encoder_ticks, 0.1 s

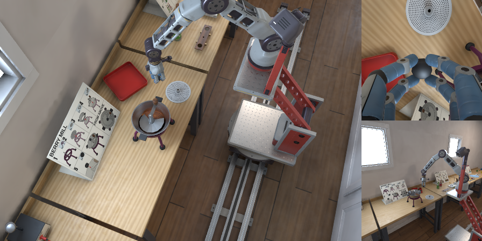R joints -30 40 101 1 39 -108, 644 287 198, 0 1 -100, -74 67 0, 10, tips 19 -13 146, 18 14 146, -18 12 145, -18 -12 146. Torso joints 596. Base. Camera 156 1130 1703, 17 -39 -91, -94 -35 -2
1709,2504,3194,2055,2489,815,10,19,-13,146,18,14,146,-18,12,145,-18,-12,146,596,0,0,2048

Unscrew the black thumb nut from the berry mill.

1764,2524,3224,2053,2439,954,0,19,-5,143,18,1,141,-18,2,141,-18,0,141,596,0,0,2048
